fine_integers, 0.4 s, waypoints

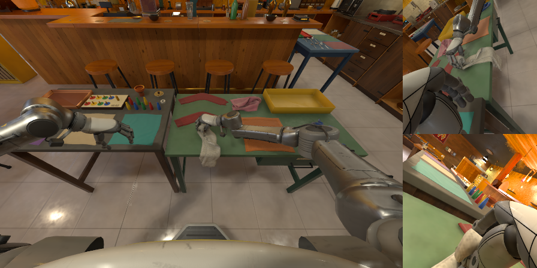R 687 11 842, 18 38 -91, 39 82 42, 0, tips 18 45 133, 25 59 135, 6 59 135, -11 55 131. L 461 343 1000, 0 0 -100, -50 87 0, 69, tips 12 -8 134, 25 -94 135, 7 -93 135, -11 -94 131. Base. Head 0 50. Camera 132 2 1457, 64 0 -77, 0 -100 0
68738,1089,84180,6534,29036,6361,0,1768,4456,13280,2461,5939,13533,639,5923,13511,-1118,5464,13133,46118,34287,99962,-8046,30331,25,6924,1161,-809,13407,2502,-9370,13549,658,-9337,13545,-1146,-9422,13139,0,0,0,-16,8715

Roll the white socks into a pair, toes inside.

69048,1855,84141,6227,29164,6356,0,1868,5763,12784,2306,5048,13219,617,5608,13258,-1120,5547,13131,46098,34259,99978,-8047,30331,17,6932,1143,-774,13396,2499,-9407,13547,653,-9326,13547,-1141,-9465,13133,-8,-2,0,-11,8715
